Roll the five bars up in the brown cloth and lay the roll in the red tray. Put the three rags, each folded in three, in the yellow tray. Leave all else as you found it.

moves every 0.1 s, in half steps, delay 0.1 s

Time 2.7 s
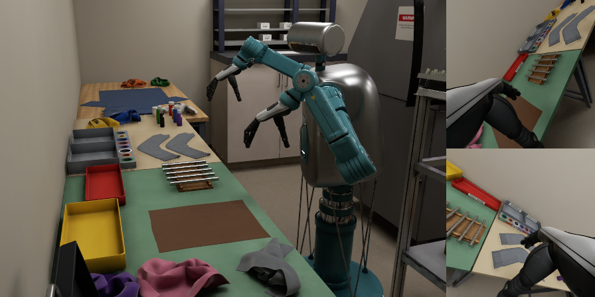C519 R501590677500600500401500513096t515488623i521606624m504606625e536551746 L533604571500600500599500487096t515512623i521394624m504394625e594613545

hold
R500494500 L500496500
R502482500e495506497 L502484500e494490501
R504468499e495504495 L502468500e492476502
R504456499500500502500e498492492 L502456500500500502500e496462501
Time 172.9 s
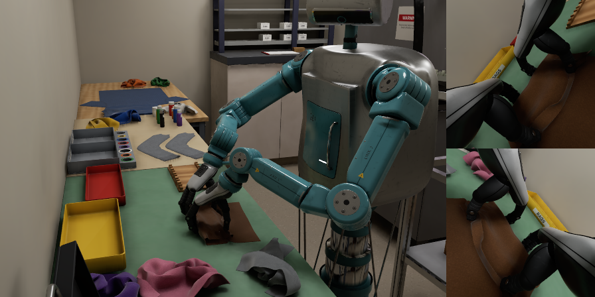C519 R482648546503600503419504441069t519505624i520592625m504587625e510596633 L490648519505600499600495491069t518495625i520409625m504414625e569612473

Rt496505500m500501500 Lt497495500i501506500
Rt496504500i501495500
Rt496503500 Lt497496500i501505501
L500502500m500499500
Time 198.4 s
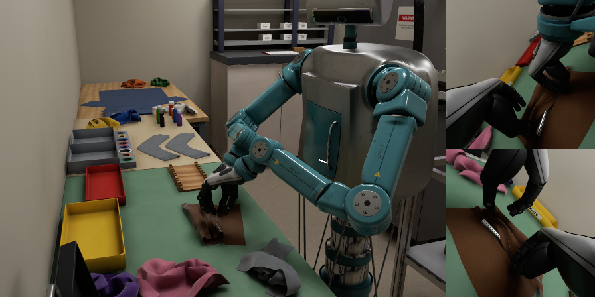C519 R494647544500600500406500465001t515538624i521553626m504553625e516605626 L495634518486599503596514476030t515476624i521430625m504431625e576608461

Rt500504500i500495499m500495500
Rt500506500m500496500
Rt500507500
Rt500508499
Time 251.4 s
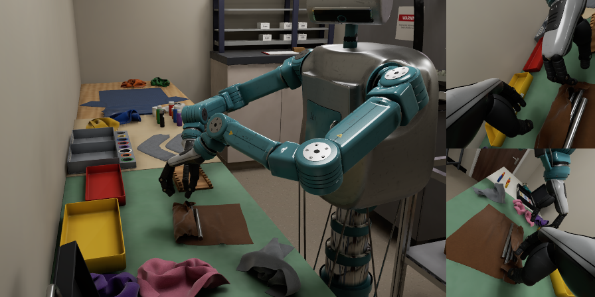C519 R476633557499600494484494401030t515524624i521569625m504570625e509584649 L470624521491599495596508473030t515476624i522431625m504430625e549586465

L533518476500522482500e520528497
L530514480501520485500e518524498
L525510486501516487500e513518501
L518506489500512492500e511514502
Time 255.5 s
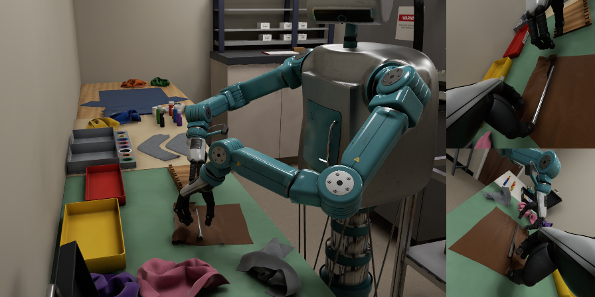C519 R481633561499600495490495401034t515522624i521572625m504572625e511584652 L482639512508600497593492464038t515480624i521427625m504426625e560599464

R545498532502484500500t500496500i500504500m500504500 L480500546501464504500t500508500i500492500m500492500
R545498532501484498500i500502500m500502500 L480500544501464506500t500502500i500498500m500498500
R547500534501484498500t500496500i500504500m500504500 L482500543499466506500t500507500i500494500m500494500
R549502533500484500500i500502500m500502500 L484504543499468504500t500502500i500498500m500499500
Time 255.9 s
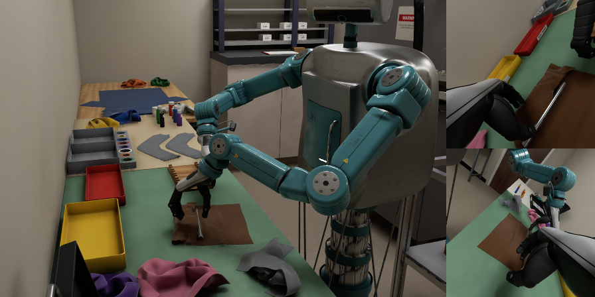C519 R491632569500600496501496400042t515519624i521575625m504575625e514582660 L477639522505600500599495489049t515485624i521421625m504421625e556602474

R546506530500486500500t500496500i500503500m500503500e518488531 L486514536499474504500t500507500i500493500m500493500
R542510523502486500500e512488524 L490522527499480504500t500502500i500498500m500498500
R530510515502490500500i500502500m500502500 L494520516500486502500t500507500i500494500m500494500
R516506508 L496512507t500510500i500490500m501490500
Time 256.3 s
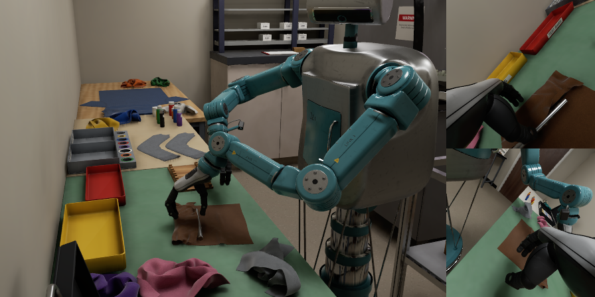C519 R501634574500600496512497401049t515515624i521578625m504579625e518580666 L474642529502600500600497508059t515490624i521416625m504416625e554605484

R507502504500498498500 L499506502500498500500t500511500i500489500m501489500
hold
hold
hold
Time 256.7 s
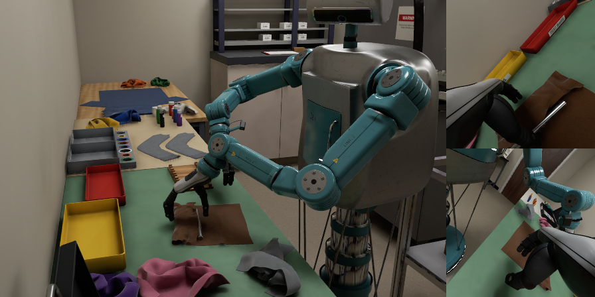C519 R502634575500600496513496401050t515514624i521579625m504579625e519580668 L474643530503600501599497510081t515501624i521405625m504405625e554605486

L500512500
L500526500t500498500i500502500m500502500e503502497
L500528500t500496500i500503500
L500520498t500498500i500502500
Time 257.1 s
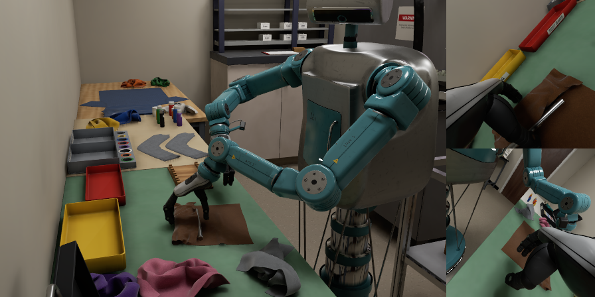C519 R502634575500600496513496401050t515514624i521579625m504579625e519580668 L474647530503600500600497510080t515501624i521406625m505405625e554606486

L500510500500500502500t500498500i500502500
Lt500493501i500505501m500503500
L498502500t500496500i500504500m500505500
Li500503500m500501500
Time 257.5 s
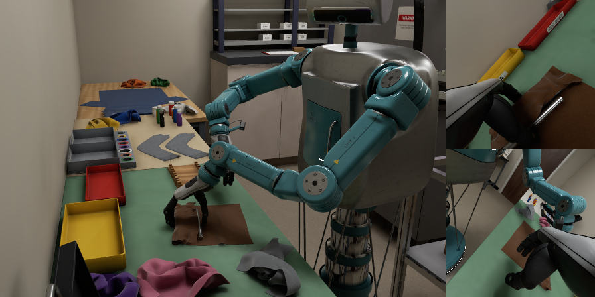C519 R502634575500600496513496401050t515514624i521579625m504579625e519580668 L474648530501600501600498509073t515496625i521408626m505408625e555606486

Lt500502499i500501500m500502500
L498500500t500501500m499500500
Lt500494500i500505500m500503500
L498500499t501487500i500509500m500505500
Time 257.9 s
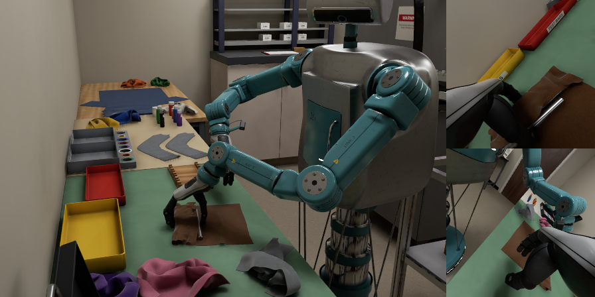C519 R502634575500600496513496401050t515514624i521579625m504579625e519580668 L473649530502600501600498510071t515496624i521410626m504410625e554606486

L496500499t501484500i500511500m500506500
L496500499500502500500t501487500i500509500m500505500
Lt501485499i500510500m500506499
L496500499t500488500i500508500m500504500
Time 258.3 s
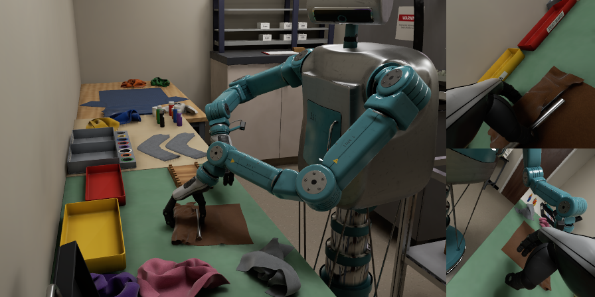C519 R502634575500600496513496401050t515514624i521579625m504579625e519580668 L473648530502600501600498509066t515494625i521412626m504412625e554606486

Lt500485499i500510500m500505499
L496500499t500483499i500510500m500505500
hold
Li500510500m500505500
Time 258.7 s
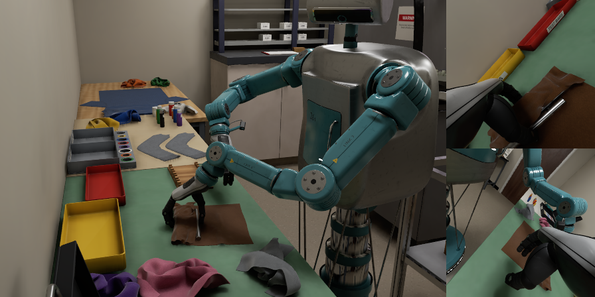C519 R502634575500600496513496401050t515514624i521579625m504579625e519580668 L472649529502600501600498509066t515494625i521413626m504413625e554606486

hold
Lt501482499
hold
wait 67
L500498500499500504500
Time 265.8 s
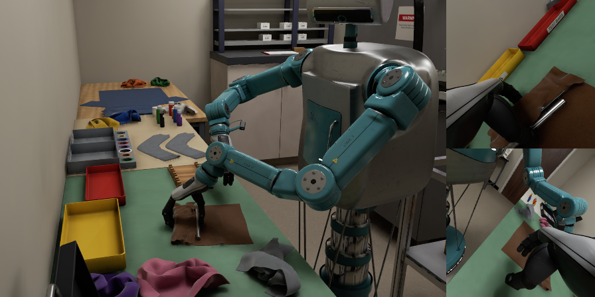C519 R502634575500600496513496401050t515514624i521579625m504579625e519580668 L472648529502600501600498509066t515494625i522413626m504413626e554606486

L502496501498500509500t500489500i499506500m500503500
L504496501498500511500t501484499i499509499m500505499
L504498501500500510500t501487499i499508499m500504499
L504500501500500508500t500493500i500504500m500502500
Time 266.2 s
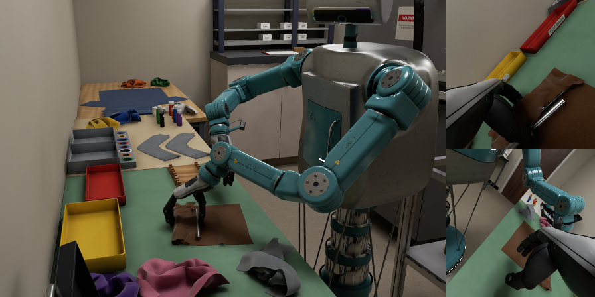C519 R502634575500600496513496401050t515514624i521579625m504579625e519580668 L473648530496600500600504509063t515493625i521414625m504414625e555607485

L504500501498500509500t500492500i500504500m500503500
L504498501498500511500
L504498501500500510500i500505500
L504498499500500508500
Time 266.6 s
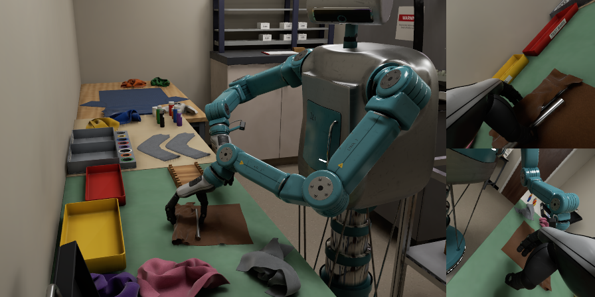C519 R502634575500600496513496401050t515514624i521579625m504579625e519580668 L473647530488599499599512509061t515491625i521416625m504415625e558609484

L502500500499500506500
L502500501499500506500t501493500i500504500m500502500
L504500501500500508500m500502500
L504500499499500506500t501493500i500503500m500503500
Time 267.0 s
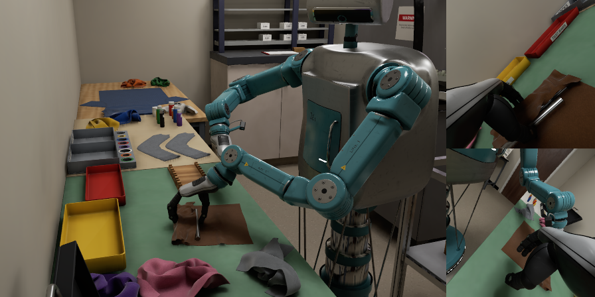C519 R502634575500600496513496401050t515514624i521579625m504579625e519580668 L474647530483599499598517509056t515489625i521419625m504417625e560610483

L502500500499500504500t501493500i500503500
L502500501t500493499i500503500m500503500
L504500501499502502500t500493499i500503500m500503500
Lt500493499i500503500m500503500
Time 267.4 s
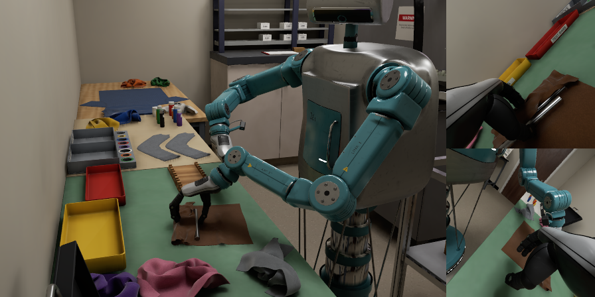C519 R502634575500600496513496401050t515514624i521579625m504579625e519580668 L475647530480598499598520508049t515485624i521422625m504420625e562611482

L502500500500500502500t500493499i500503499m500504499
L502500500500500502500i500503499
hold
L500500500500500502500t500494500m500504500
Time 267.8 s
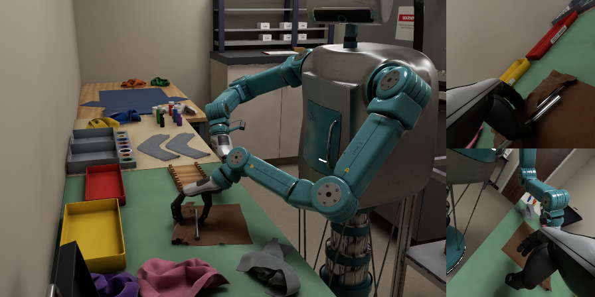C519 R502634575500600496513496401050t515514624i521579625m504579625e519580668 L475647530479598499597521508044t515483624i521426625m504421625e563611482

Li500501501
hold
Lt500493499i500502500m500504499
Lt500499500i500499500
hold
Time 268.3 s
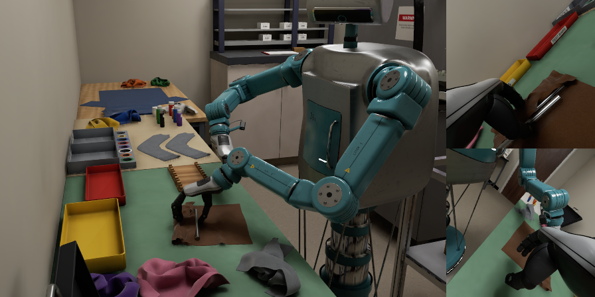C519 R502634575500600496513496401050t515514624i521579625m504579625e519580668 L475647530478598499597522508042t515482624i521427625m504422626e563612481

hold
Lm500504500
Lt500497500m500504500
Lm500504500
Lt500496500m500504499
Lm500504499
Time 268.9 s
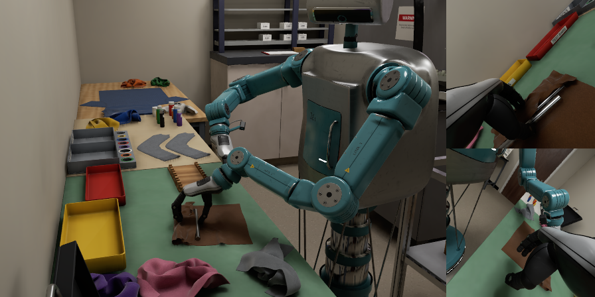C519 R502634575500600496513496401050t515514624i521579625m504579625e519580668 L475646530478598499597522508044t515484625i521426625m504424626e563611482

hold
Lt500495499m500504499
hold
Lt500494499
hold
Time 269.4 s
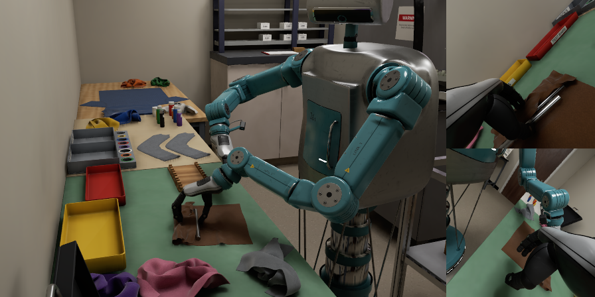C519 R502634575500600496513496401050t515514624i521579625m504579625e519580668 L475646530478598499597522508043t515483624i521426625m504424626e563611482

Lm501504498
Lt499494499
hold
Lt499493499m500505499
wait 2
L500496500499500502500t500495500i500497500m500502499
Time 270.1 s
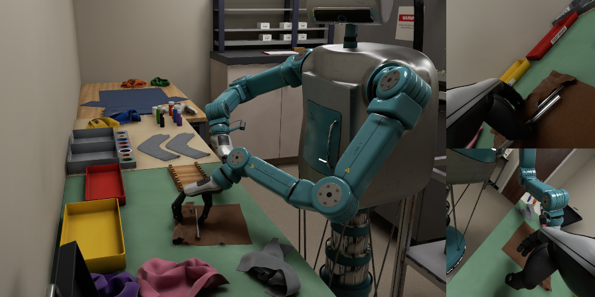C519 R502634575500600496513496401050t515514624i521579625m504579625e519580668 L475647530478598499597522508042t515483624i521426625m504425625e563612482

L500492500t500497500i500496500m500500499
L502492500499500504500t500498500i500496500m500499499
L502492500m500497500
L500496500500498500500t500505500i500496500m500494501
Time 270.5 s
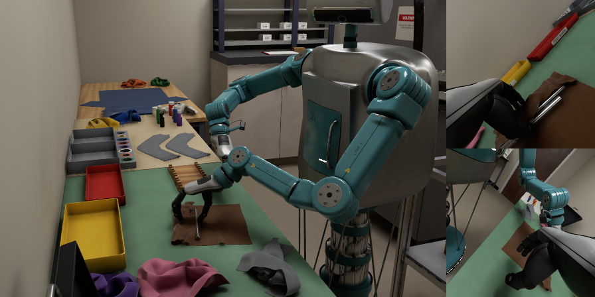C519 R502634575500600496513496401050t515514624i521579625m504579625e519580668 L476645530476597498597524508042t515481624i521422625m504425624e563612481

L496498499501498496500t500504500i500499500m500497501
L494500499501500494500t500509500i500495500m500493501
L492500500501500494500t500504500i500499500m500499500
L494500499t500508500i500494500m500494500
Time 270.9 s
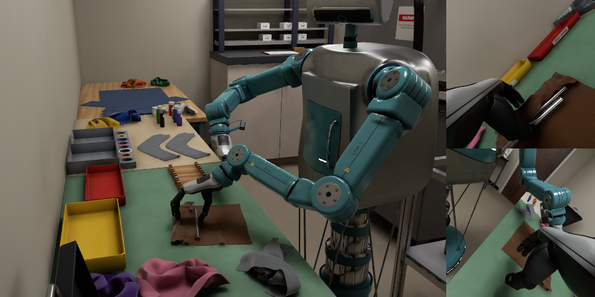C519 R502634575500600496513496401050t515514624i521579625m504579625e519580668 L475645530478598498597522508051t515485624i521419625m504420625e562611482

L494500499501500496500t500502500i500499500m500499500
L494500499501500494500t500507500i500494500m500493500
L494500499501498494500t500502500i500498500m500498500
L494500499501498496500t500507500i500493500m500493500
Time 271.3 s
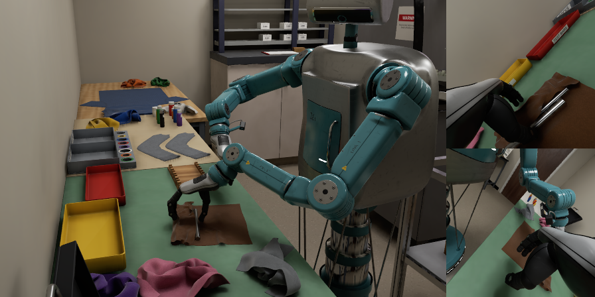C519 R502634575500600496513496401050t515514624i521579625m504579625e519580668 L474645530482598499598518509061t515491624i521415625m504415625e560610483

L494500499501500496500t500502500i500498500m500498500
L494502499501500494500t500507500i500493500m500493500
L494502499501500494500
L496506499500500492500
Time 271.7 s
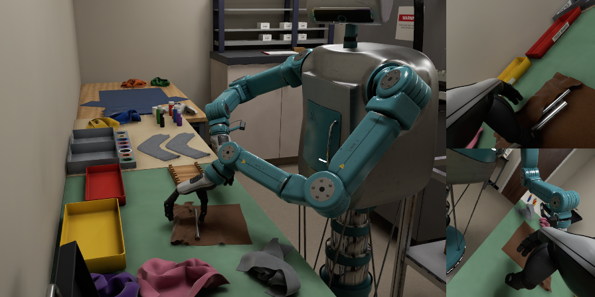C519 R502634575500600496513496401050t515514624i521579625m504579625e519580668 L473645529486599499599514509072t515497624i521409625m504409625e558609484

L496508499501500487500i500499500
L496510501501500485500
L498510500501500487500
L500506498
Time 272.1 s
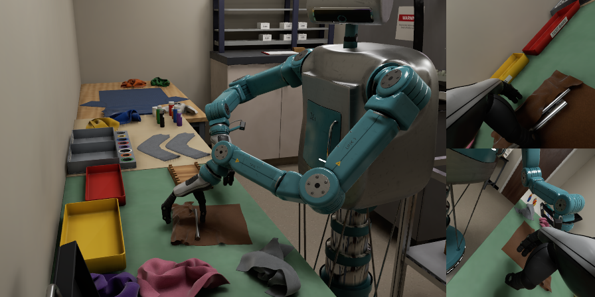C519 R502634575500600496513496401050t515514624i521579625m504579625e519580668 L472647529495600499599505509080t515501624i521405625m504405625e556607486

L500502500501500498500
hold
L500500500
Lt500498500i500502500m500502500
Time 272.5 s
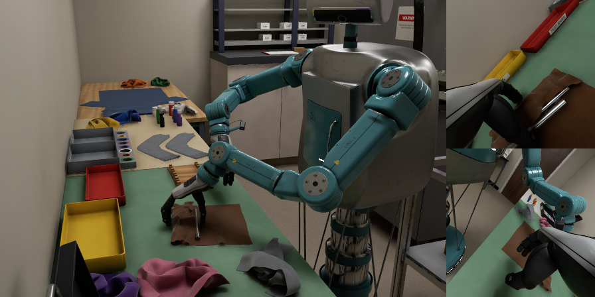C519 R502634575500600496513496401050t515514624i521579625m504579625e519580668 L472647529498600500600502509081t515501624i521405625m504405625e555607486

Lt501495501i500503501
L502502500499500502500t500498500i500502500
Lt500498500i500501500
Lt500491500i500506500m500503500
L500500500500500502500t500497500i500502500m500505500
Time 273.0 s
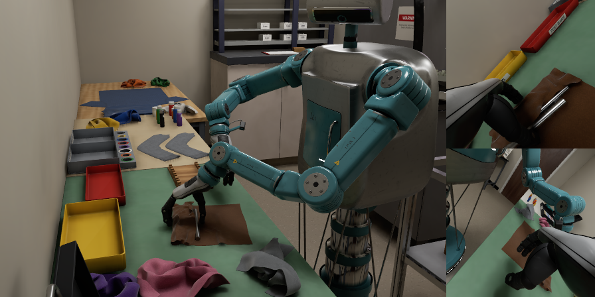C519 R502634575500600496513496401050t515514624i521579625m504579625e519580668 L472648529497600500600503509075t515498625i521408626m504407625e555607486

L502500500t500497500i500503500m500505500e501498494
L502500500500500502500t500503500i500503500m500505500e501498494
L500500500m500505500e501500496
L502502501499500502500i500503500
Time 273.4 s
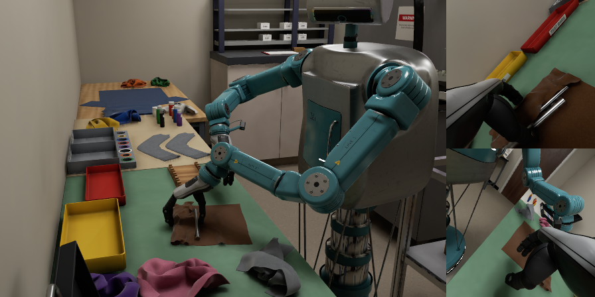C519 R502634575500600496513496401050t515514624i521579625m504579625e519580668 L472648529496600500599504509067t515494625i521412626m504412625e556607485

Li500503500
R500500500 Lt500499500i500499500m500501500
Lt501490500i500505500m500504499
L500502500501502498500t501480499i500511499m500507499
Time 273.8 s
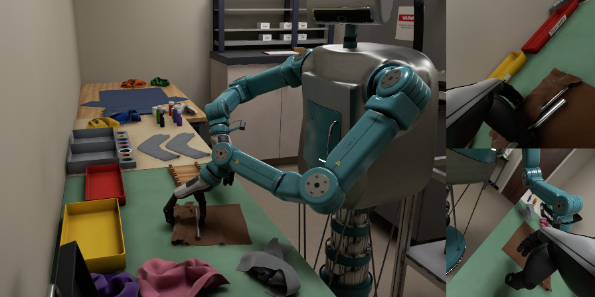C519 R502634575500600496513496401050t515514624i521579625m504579625e519580668 L473648529494600499599506509067t515497625i521414626m504415625e556607485

L500504500501502496500t501478499i500513499m500508499
L500506500501500494500t501476498i500515499m500510499
L498506500500500492500t501481498i500512499m500509499
L498508499500500492500t501487499i500508499m500507499
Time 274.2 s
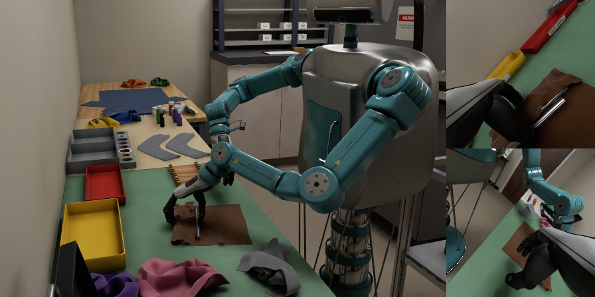C519 R502634575500600496513496401050t515514624i521579625m504579625e519580668 L473647529496600500600504509061t515493625i521417625m504416625e555607485

L500512498500500492500t500492500i500504500m500505500
L500514498500500492500t500497499i500499500m500499500
L500514500500500492500t500496500
L502512500t500495500
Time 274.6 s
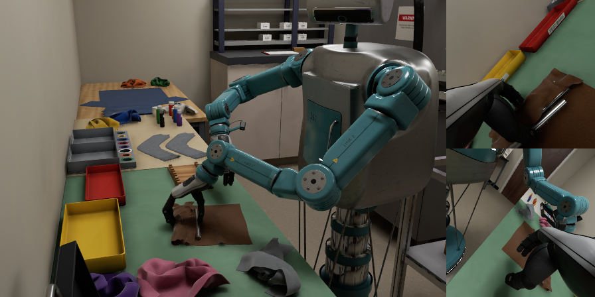C519 R502634575500600496513496401050t515514624i521579625m504579625e519580668 L472647530501600500600499508061t515493624i521417625m504417625e553605486

Lt500493500
Lt500492500m500502500
Lt501491500i500503500m500503500
Li500504501m500504501
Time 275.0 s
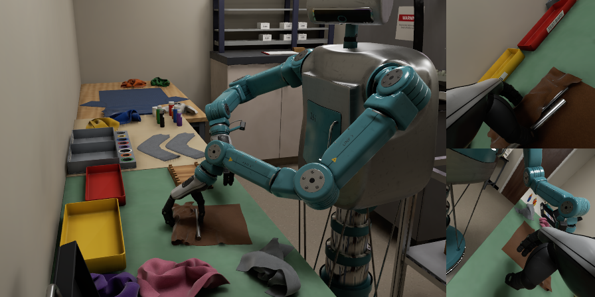C519 R502634575500600496513496401050t515514624i521579625m504579625e519580668 L472648530503600500600497508064t515493624i521414625m504415625e553605487

Lt501490501
Lt501490500i500505500
Lt501489500i500506500m500505500
Lt501488500
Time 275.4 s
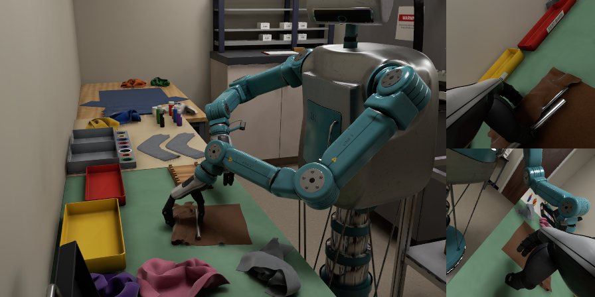C519 R502634575500600496513496401050t515514624i521579625m504579625e519580668 L472648530503600500600497508063t515493624i521414626m504415626e553605487

Li500507500m501506499
Lt501487500
Lm500507499
L501510498t500491500i500504500m500504499
hold
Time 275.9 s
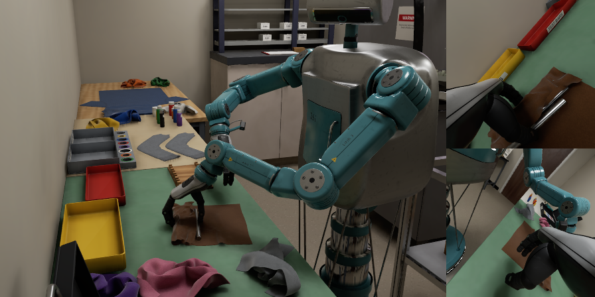C519 R502634575500600496513496401050t515514624i521579625m504579625e519580668 L472648530503600500600497509063t515493624i521415626m504415626e553605487

L501512498t500492500m500503499
hold
L500512500
hold
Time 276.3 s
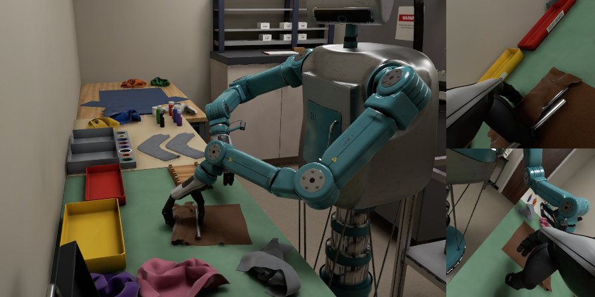C519 R502634575500600496513496401050t515514624i521579625m504579625e519580668 L472648530503600500600497508063t515493624i521415626m504415625e553605487

L501512498
L501512498
hold
hold
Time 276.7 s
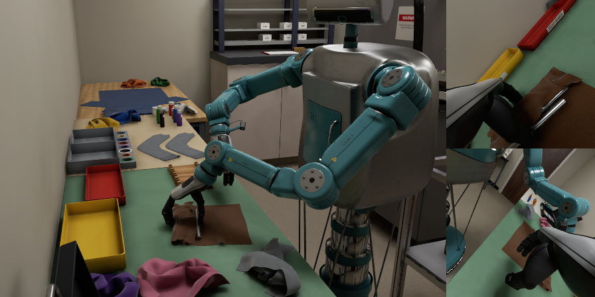C519 R502634575500600496513496401050t515514624i521579625m504579625e519580668 L472648530503600500600497509064t515494624i521415626m504415625e553605487

hold
hold
hold
hold
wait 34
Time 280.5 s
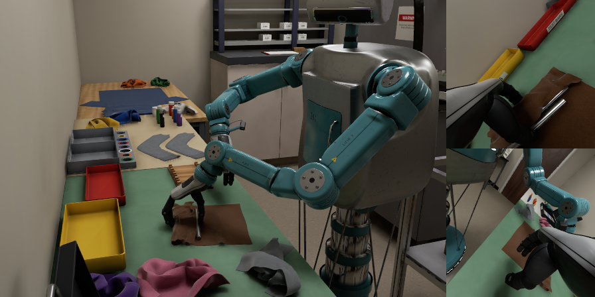C519 R502634575500600496513496401050t515514624i521579625m504579625e519580668 L472648530503600500600497509064t515494624i521415626m504415625e553605487

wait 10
L501510498500500502500
L501506498
L502504500
L502502500499498502500
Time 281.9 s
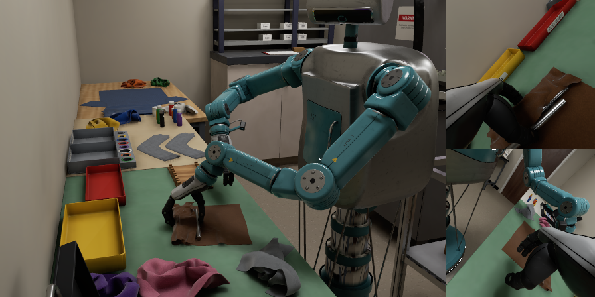C519 R502634575500600496513496401050t515514624i521579625m504579625e519580668 L472648530503600501600497508064t515494624i521415626m504415625e553605486

L502502500499500506500
L504500499500500510500
L504500499498500511500
L502502500498500511500
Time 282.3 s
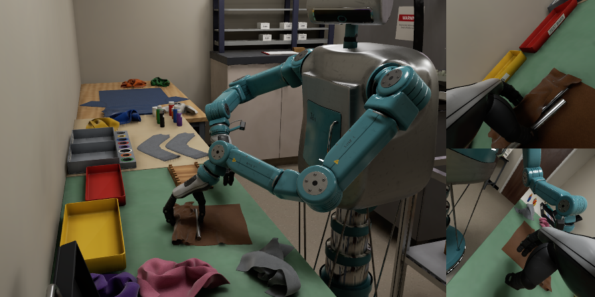C519 R502634575500600496513496401050t515514624i521579625m504579625e519580668 L473647530498600500600502509061t515492624i521415626m504416625e555606485

L502502500498500511500m500503500
L504500499499500513500t501493500i500503500
L504500499499500513500t501493500i500503500
L504500499499500513500t501493500i500503500m500502500
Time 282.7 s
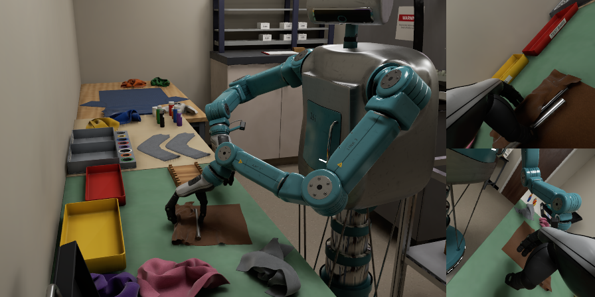C519 R502634575500600496513496401050t515514624i521579625m504579625e519580668 L473647530490599499599510509058t515491624i521417626m504418625e557608484

L502500500499500513500t501493500i500503500m500503500
L502500500498500511500t500493500i500503500
L502500500498500511500t500499500i500499500m500499500
L504500499499500513500t500499500i500501500m500501500
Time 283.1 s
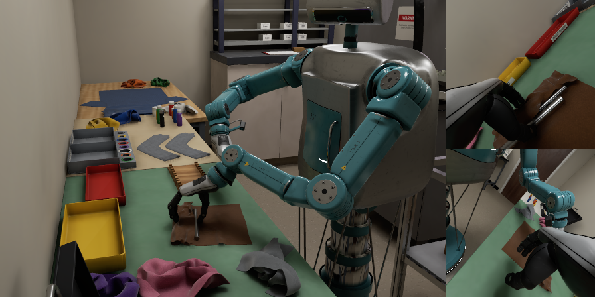C519 R502634575500600496513496401050t515514624i521579625m504579625e519580668 L474646530482598498598518508051t515486625i521420626m504420625e560610483

L504500501500500510500t500500499i500500499m500499500
L504502501500500508500t500500499i500501500
L504500501498502511500t500496500i500503500m500501500
L504498501498502511500t500499500i500501500
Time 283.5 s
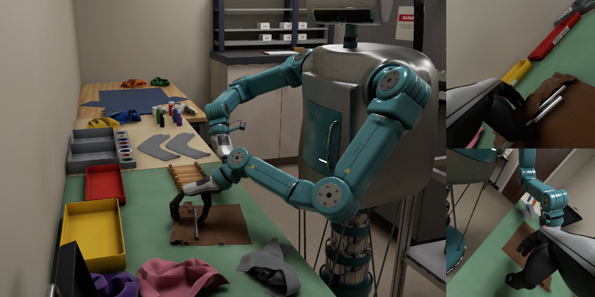C519 R502634575500600496513496401050t515514624i521579625m504579625e519580668 L474646530475597498596525508051t515487624i521421625m504420625e563612482

hold
Li500499500
L500500500
hold
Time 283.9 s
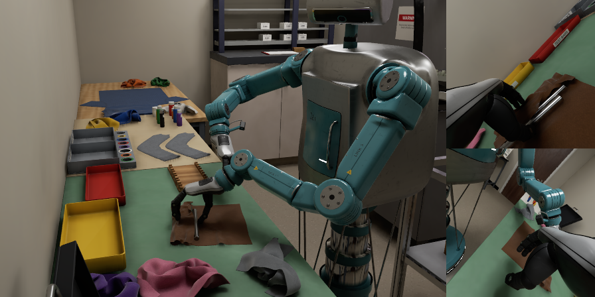C519 R502634575500600496513496401050t515514624i521579625m504579625e519580668 L475646530471596498595529507049t515486624i521422625m504421625e565613481

hold
L500498500
L500492500
L502482500
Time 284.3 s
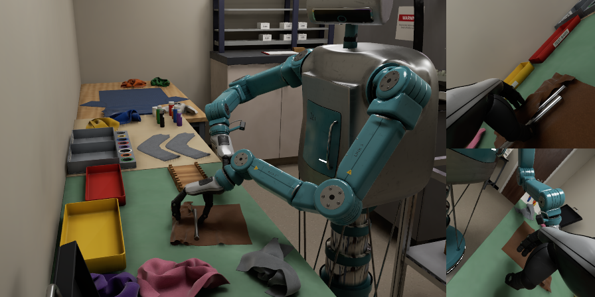C519 R502634575500600496513496401050t515514624i521579625m504579625e519580668 L475645530471596498595529507049t515485624i521421625m504421625e565613481

L504474499e492490492
R501500498 L506470499500502500500
R501502496 L510470498500506498500
R502502493 L515478494501516496500
